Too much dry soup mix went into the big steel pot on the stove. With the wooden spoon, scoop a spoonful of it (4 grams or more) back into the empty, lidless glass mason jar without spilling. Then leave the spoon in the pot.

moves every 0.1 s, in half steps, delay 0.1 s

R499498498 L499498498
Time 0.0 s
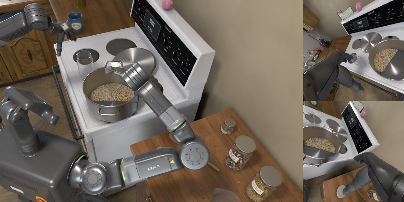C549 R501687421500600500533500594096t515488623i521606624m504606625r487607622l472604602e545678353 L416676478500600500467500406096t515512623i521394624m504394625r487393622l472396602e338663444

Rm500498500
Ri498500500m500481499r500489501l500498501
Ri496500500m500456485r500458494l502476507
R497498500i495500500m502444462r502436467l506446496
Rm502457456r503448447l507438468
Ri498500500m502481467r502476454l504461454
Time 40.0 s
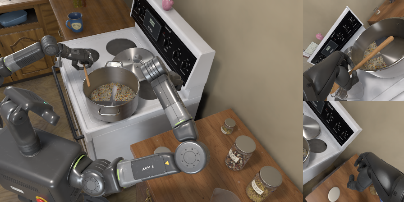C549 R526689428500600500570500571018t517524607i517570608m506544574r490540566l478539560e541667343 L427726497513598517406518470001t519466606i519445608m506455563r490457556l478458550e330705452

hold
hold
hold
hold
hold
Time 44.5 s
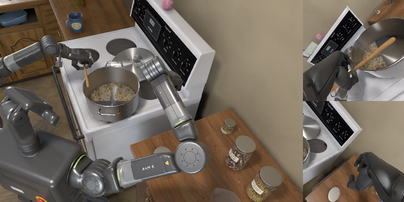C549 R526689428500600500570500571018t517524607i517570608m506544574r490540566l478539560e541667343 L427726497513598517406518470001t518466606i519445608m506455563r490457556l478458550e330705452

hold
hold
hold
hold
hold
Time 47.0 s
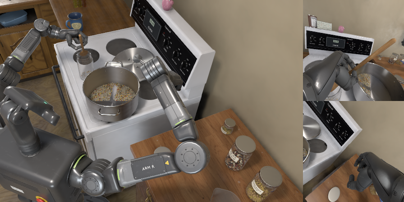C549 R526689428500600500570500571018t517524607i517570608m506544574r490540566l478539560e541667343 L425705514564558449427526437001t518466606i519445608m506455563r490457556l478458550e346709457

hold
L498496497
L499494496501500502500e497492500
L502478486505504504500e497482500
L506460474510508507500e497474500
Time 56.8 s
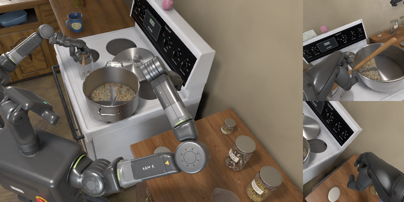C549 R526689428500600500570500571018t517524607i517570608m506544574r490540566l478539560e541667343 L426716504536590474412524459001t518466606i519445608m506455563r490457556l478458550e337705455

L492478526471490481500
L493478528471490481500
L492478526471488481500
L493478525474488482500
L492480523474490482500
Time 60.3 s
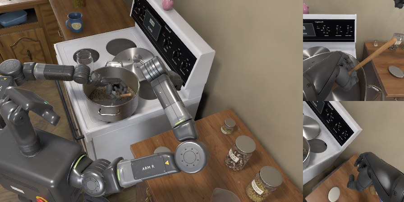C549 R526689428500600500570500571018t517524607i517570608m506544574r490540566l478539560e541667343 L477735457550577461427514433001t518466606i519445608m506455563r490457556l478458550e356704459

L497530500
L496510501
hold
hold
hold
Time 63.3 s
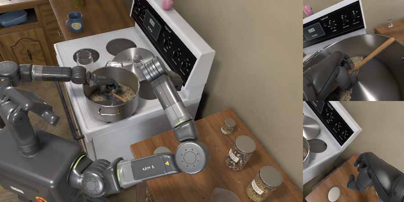C549 R526689428500600500570500571018t517524607i517570608m506544574r490540566l478539560e541667343 L464753479535592485424519438000t519466606i519445607m506455563r490457556l478458550e350705458

L492504506503498500500
L494502505
hold
hold
L496494501501500502500
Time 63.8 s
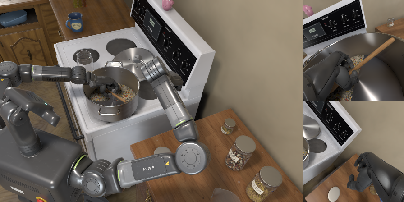C549 R526689427500600500570500571018t517524607i517570608m506544574r490540566l478539560e541667343 L463754480535593486424519438001t519466606i519445607m506455563r490457556l478458550e350705458

R497498500 L496488498505500504500
L500472493511500509500
L504456485519500513500
L509446479526500516500
L509444479530500518500
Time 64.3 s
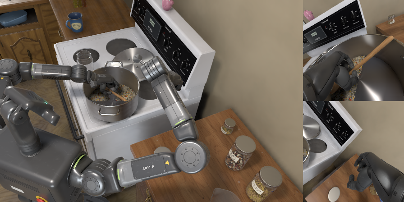C549 R526689428500600500570500571018t517524607i517570608m506544574r490540566l478539560e541667343 L463749479529595494423519439001t519466607i519445608m506455563r490457556l478458550e352701458

L508446484531500519500
L505448489531500519500e531444495
L486454501526504518500e511446492
L463462514519508513500
L435470533509514506500
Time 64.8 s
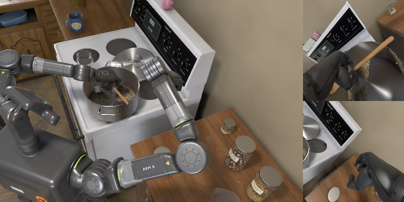C549 R527689427500600500570500571018t517524607i517570608m506544574r490540566l478539560e541667342 L464736477513597520419522446001t519466607i519445608m506455563r490457556l478458550e358687457

L414476548500520500500
L402478556496522498500t499492496
L402478556496522498500
L406478554496522498500
L412480552497522500500e436514477
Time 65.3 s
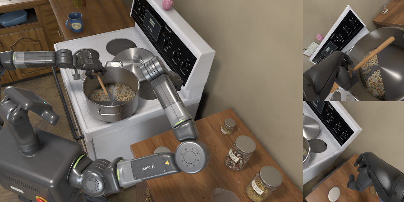C549 R526689428500600500570500571018t517524607i517570608m506544574r490540566l478539560e541667343 L442729489514597520411522461001t518466606i519445608m506455563r490457556l478458550e337688453

L429482542499518498500
L453488527499512498500
L477494512
L491498501
hold
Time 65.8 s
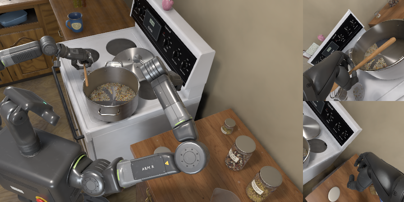C549 R526689428500600500570500571018t517524607i517570608m506544574r490540566l478539560e541667343 L427726499518597516407522472001t518466606i519445608m506455563r490457556l478458550e327692450

hold
L499496498
hold
hold
L499498498
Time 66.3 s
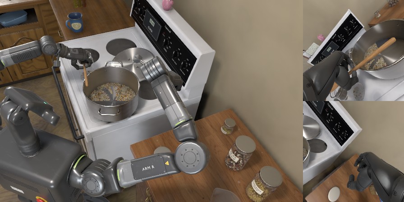C549 R526689428500600500570500571018t517524607i517570608m506544574r490540566l478539560e541667343 L427726499518597516406522472001t518466606i519445608m506455563r490457556l478458550e326692450

hold
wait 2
L498492501493502498500
L496486505485502496500
L496480508477500492500
L495478511470500490500
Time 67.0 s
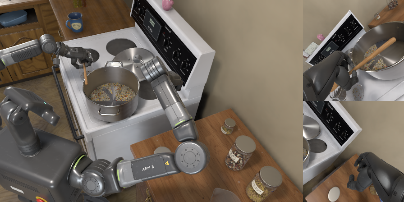C549 R526689428500600500570500571018t517524607i517570608m506544574r490540566l478539560e541667343 L426725499520597511407522472001t518466606i519445608m506455563r490457556l478458550e327692450

L495474514466500488500
L495472514466500488500
L495474514468500486500
L496474515468498484500
L493476520470494482500
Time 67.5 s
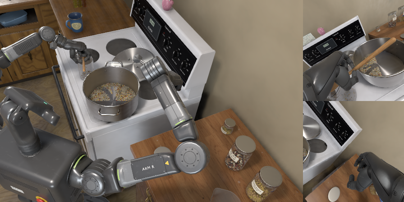C549 R526689428500600500570500571018t517524607i517570608m506544574r490540566l478539560e541667343 L426718502530594482409523465001t518466606i519445608m506455563r490457556l478458550e333695453

L492476523473492483500
L492478526473490483500
L493478528471488481500e516504505
L493478528471488481500e519506506
L493478525473490480500e520516507
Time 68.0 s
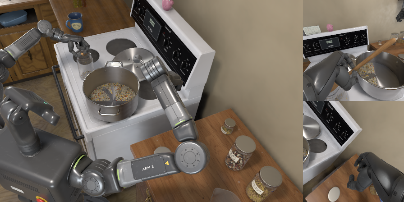C549 R526689428500600500570500571018t517524607i517570608m506544574r490540566l478539560e541667343 L425712508547579461416526452001t518466606i519445608m506455563r490457556l478458550e338698455

L493478525473490480500e523522508
L490482524473490483500e525528507
L494480519479492485500
R499498498 L495488514485494489500
L498492504491496494500
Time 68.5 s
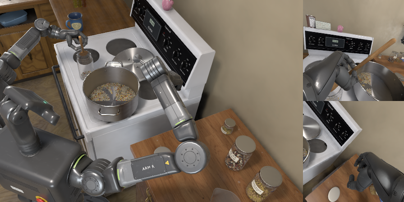C549 R526689428500600500570500571018t517524607i517570608m506544574r490540566l478539560e541667342 L424706514563559449426526438001t518466606i519445608m506455563r490457556l478458550e344703457

hold
hold
hold
L497498500
L499496498
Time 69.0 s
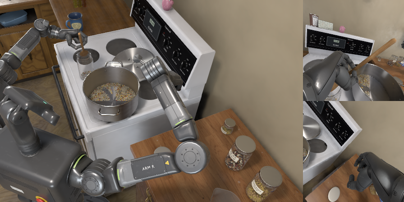C549 R526689428500600500570500571018t517524607i517570608m506544574r490540566l478539560e541667343 L424706515565556448427525436001t518466606i519445608m506455563r490457556l478458550e344703457

L502480489504504502500
L505462476509508506500
L512456459514514509500
L518464443515522511500
L525480432515528511500
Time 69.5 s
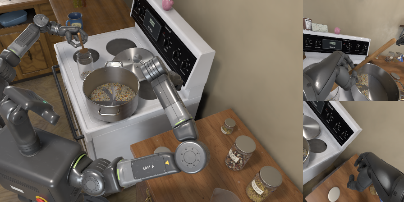C549 R526689428500600500570500571018t517524607i517570608m506544574r490540566l478539560e541667343 L426699509558563448421526444001t518466606i519445608m506455563r490457556l478458550e344700457

L531494430514532509500
L533502429511534509500
L531502428510534507500
L530502426513532508500
L530504429513532508500e518490501
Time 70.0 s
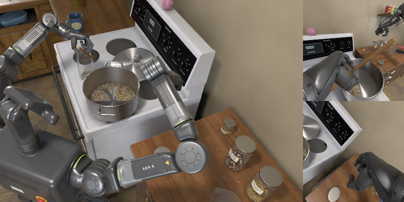C549 R526689428500600500570500571018t517524607i517570608m506544574r490540566l478539560e541667343 L433699491536573442407524473001t518466606i519445608m506455563r490457556l478458550e348698457

L531506428510534507500e527490503
L533510429509534506500e534496505
L534514431508534504500e535502504
L535516432507534502500e541500505
L535518430507534502500
